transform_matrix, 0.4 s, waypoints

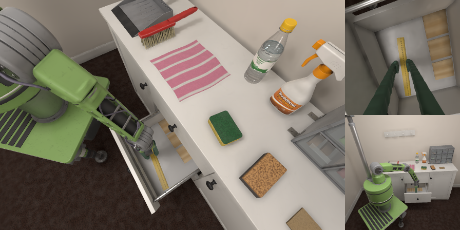R 640 -111 404, -2 0 -100, 81 59 -2, 29. Camera 806 -253 1271, -10 42 -90, 98 21 -1
matrix: -0.591 0.806 -0.025 0.640 0.807 0.591 0.002 -0.111 0.016 -0.019 -1.000 0.404; gripper: 0.029

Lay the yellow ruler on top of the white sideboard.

matrix: -0.593 0.805 -0.004 0.639 0.805 0.593 -0.010 -0.109 -0.006 -0.009 -1.000 0.362
